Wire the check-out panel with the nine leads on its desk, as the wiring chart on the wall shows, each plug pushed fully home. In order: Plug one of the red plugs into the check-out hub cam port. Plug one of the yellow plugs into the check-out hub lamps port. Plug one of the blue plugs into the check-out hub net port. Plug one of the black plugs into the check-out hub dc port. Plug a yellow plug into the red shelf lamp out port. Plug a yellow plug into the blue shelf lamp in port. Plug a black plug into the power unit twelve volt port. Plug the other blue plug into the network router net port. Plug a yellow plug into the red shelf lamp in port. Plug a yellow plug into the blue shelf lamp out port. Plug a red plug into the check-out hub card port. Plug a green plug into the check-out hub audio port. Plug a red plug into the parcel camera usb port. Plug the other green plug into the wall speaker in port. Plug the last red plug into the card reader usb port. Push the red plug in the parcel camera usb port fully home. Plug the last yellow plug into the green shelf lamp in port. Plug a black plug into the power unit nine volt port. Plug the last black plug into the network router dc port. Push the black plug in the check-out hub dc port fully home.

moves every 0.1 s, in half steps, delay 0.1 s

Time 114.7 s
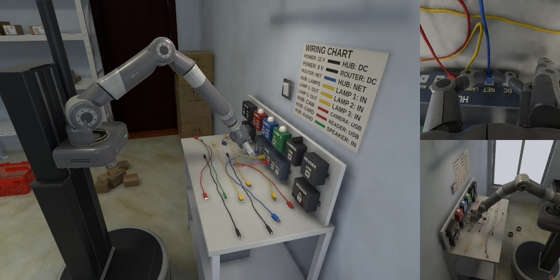C526 R556654522553585506485502599008t500482659i530606672m500513662r470605672e450525506

R512502503
R508500503
R506500499t500510494m500484491
Rt500512493m500482489
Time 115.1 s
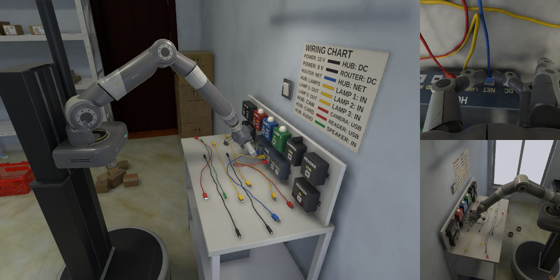C526 R557655523553585506485502599008t500482659i530606672m500513662r470606672e452527506

Rt500513492m500480487
Rt500515491m500478486
Rt500517490m500474483
R508498501t500517489m500473482
R512496503500500498500
R512498501501500490500
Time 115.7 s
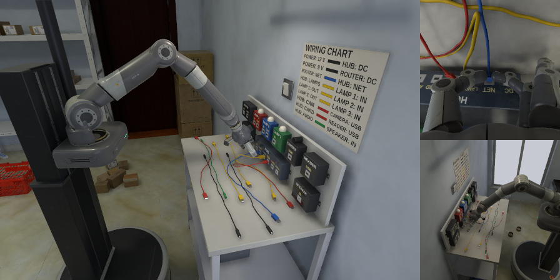C526 R558655523553585506485502599008t500482659i530606672m500513662r470606672e452527506

R506500499504500479500
R506500499505502475500
R506502499505502475500e498502504
R506500499503502475500
